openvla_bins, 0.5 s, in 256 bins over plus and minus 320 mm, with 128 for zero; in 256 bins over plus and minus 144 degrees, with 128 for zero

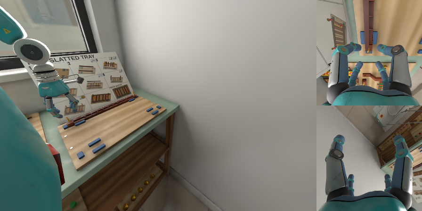R 291 -128 89, 0 85 53, -74 -35 57, 126, tips 0 -73 123, 72 0 123, 0 72 123, -72 0 123. L -377 20 429, -1 85 52, 100 -2 6, 51, tips 0 32 123, 33 0 123, 0 -32 123, -32 0 123. Base. Head 42 32. Camera 332, 0 -85 -53

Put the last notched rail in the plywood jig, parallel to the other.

128 128 128 128 128 128 255 128 128 128 128 128 128 128 128 128 128 128 128 128 128 128 128 128 128 104 128 128 128 128 128 128 128 128 128 128 128 128 92 128 128 128 128
